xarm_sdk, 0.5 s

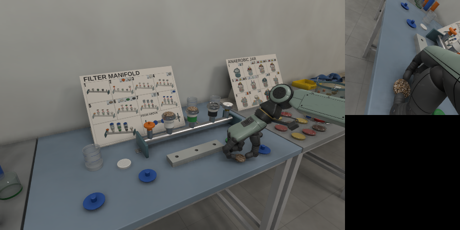R 441 2 9, 0 0 -100, 77 64 0, 20, tips 23 28 129, 23 82 131, 8 52 85, -13 48 75. Camera 293 628 473, 53 -73 -43, -81 -58 0
arm.set_servo_cartesian([441.3, 2.2, 9.4, 179.9, -0.3, 130.0])
arm.set_gripper_position(148)
arm.move_thumb(22.9, 28.0, 129.3)
arm.move_index(22.9, 81.9, 130.8)
arm.move_middle(7.9, 52.4, 85.1)
arm.move_ring(-13.3, 48.3, 75.5)

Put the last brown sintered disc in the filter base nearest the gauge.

arm.set_servo_cartesian([470.1, -18.9, 85.5, 179.8, 0.0, 128.2])
arm.set_gripper_position(40)
arm.move_thumb(23.4, 38.9, 125.0)
arm.move_index(24.8, 70.0, 125.8)
arm.move_middle(7.9, 52.4, 78.2)
arm.move_ring(-13.3, 49.4, 70.4)
